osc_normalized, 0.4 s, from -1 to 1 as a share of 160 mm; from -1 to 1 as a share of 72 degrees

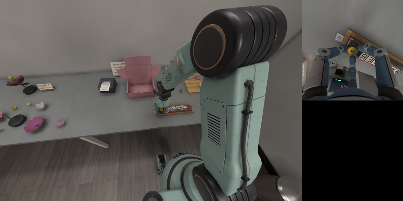R 376 94 49, 0 -1 -100, 1 -100 1, 30, tips 0 -23 146, 20 12 146, -20 11 146. Base. Head -6 57. Camera 42 203 700, 54 -5 -84, -10 -100 0

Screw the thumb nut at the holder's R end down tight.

[-0.001, -0.001, 0.107, 0.000, 0.000, 0.000, 0.58, 0.000, 0.000, 0.000, 0.000, 0.000, 0.000, 0.000, 0.000, 0.000, 0.000, 0.000, 0.000, 0.000, 0.000]
